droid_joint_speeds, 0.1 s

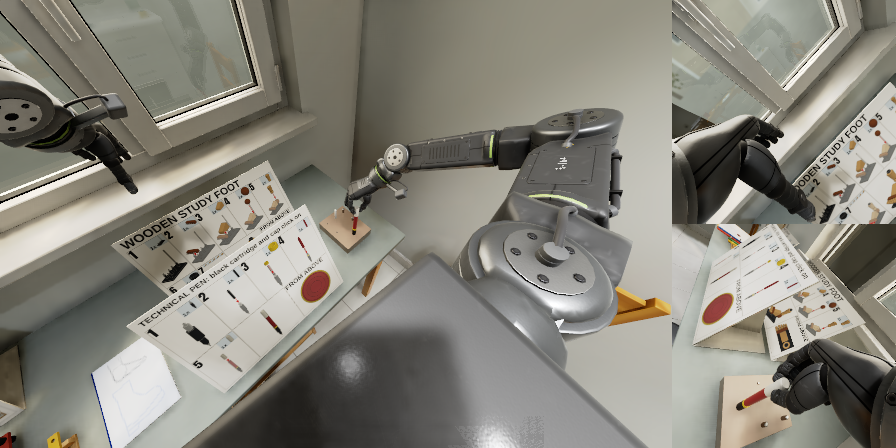R joints 84 83 -114 103 121 -35 -62, 418 -347 169, -1 3 -100, 54 84 2, 6, tips 12 29 104, 20 48 105, 5 46 104, -8 36 47, -18 35 43. L joints 123 29 -112 101 81 -67 74, 563 75 442, 0 0 -100, -100 0 0, 81, tips 13 10 103, 18 -89 104, 3 -90 105, -11 -90 102, -24 -88 86. Torso joints 791. Base. Head -36 55. Camera 111 -44 709, 46 -34 -82, -59 -81 0

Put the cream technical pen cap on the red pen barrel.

[-0.04, -0.02, 0.01, -0.04, 0.05, 0.01, -0.06, 1.00, 0.003, 0.011, -0.005, 0.000, 0.000, 0.000, 0.000, 0.000, 0.000, 0.000, 0.000, 0.000, 0.000, 0.000, 0.000, -0.01, -0.01, 0.00, -0.02, 0.00, 0.00, -0.01, 0.00, 0.000, 0.000, 0.000, 0.000, 0.000, 0.000, 0.000, 0.000, 0.000, 0.000, 0.000, 0.000, 0.000, 0.000, 0.000, -0.001, 0.000, 0.000, 0.00, 0.00, 0.00]
